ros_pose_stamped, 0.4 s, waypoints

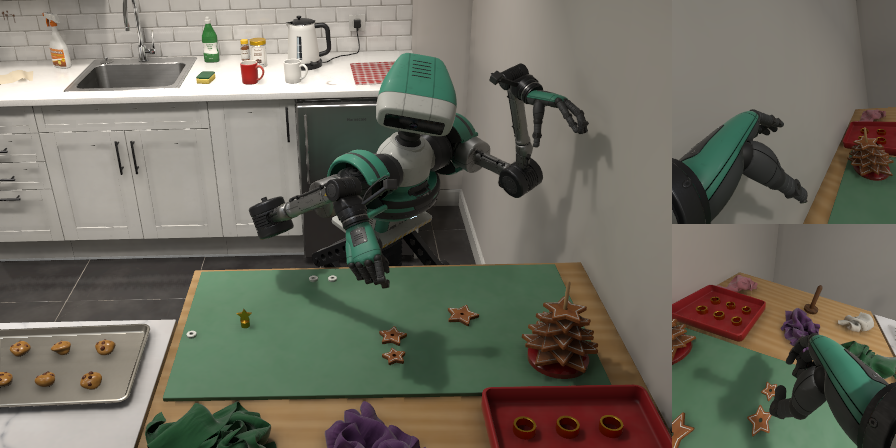R 482 -538 205, 32 29 -90, 68 -74 0, 22, tips 16 21 106, 17 72 107, 6 43 73, -10 40 66, -22 39 59. L 546 4 391, 51 -38 -77, -84 -6 -53, 96, tips 15 12 123, 21 -106 124, 4 -106 125, -12 -107 122, -28 -104 102. Base. Camera 1372 -1542 1093, -63 60 -49, 70 71 -3
right_pose: {position: {x: 0.4822, y: -0.5376, z: 0.2050}, orientation: {x: -0.909, y: -0.355, z: -0.204, w: 0.078}}
right_gripper: {position: 0.0220}
right_thumb: {thumb_x: 0.0163, thumb_y: 0.0208, thumb_z: 0.1061}
right_index: {index_x: 0.0166, index_y: 0.0723, index_z: 0.1071}
right_middle: {middle_x: 0.0063, middle_y: 0.0433, middle_z: 0.0734}
right_ring: {ring_x: -0.0100, ring_y: 0.0402, ring_z: 0.0655}
right_little: {little_x: -0.0216, little_y: 0.0393, little_z: 0.0589}
left_pose: {position: {x: 0.5459, y: 0.0037, z: 0.3910}, orientation: {x: -0.647, y: 0.682, z: -0.335, w: 0.057}}
left_gripper: {position: 0.0960}
left_thumb: {thumb_x: 0.0152, thumb_y: 0.0120, thumb_z: 0.1231}
left_index: {index_x: 0.0211, index_y: -0.1057, index_z: 0.1242}
left_middle: {middle_x: 0.0040, middle_y: -0.1063, middle_z: 0.1253}
left_ring: {ring_x: -0.0125, ring_y: -0.1069, ring_z: 0.1215}
left_little: {little_x: -0.0281, little_y: -0.1044, little_z: 0.1022}
base: {forward: 0.0000, left: 0.0000, turn_left: 0.000}

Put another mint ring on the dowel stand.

right_pose: {position: {x: 0.3630, y: -0.6211, z: 0.1823}, orientation: {x: -0.921, y: -0.323, z: -0.207, w: 0.071}}
right_gripper: {position: 0.0224}
right_thumb: {thumb_x: 0.0163, thumb_y: 0.0208, thumb_z: 0.1071}
right_index: {index_x: 0.0166, index_y: 0.0733, index_z: 0.1071}
right_middle: {middle_x: 0.0063, middle_y: 0.0433, middle_z: 0.0744}
right_ring: {ring_x: -0.0100, ring_y: 0.0402, ring_z: 0.0665}
right_little: {little_x: -0.0206, little_y: 0.0393, little_z: 0.0599}
left_pose: {position: {x: 0.5460, y: 0.0037, z: 0.3910}, orientation: {x: -0.647, y: 0.682, z: -0.335, w: 0.057}}
left_thumb: {thumb_x: 0.0151, thumb_y: 0.0120, thumb_z: 0.1231}
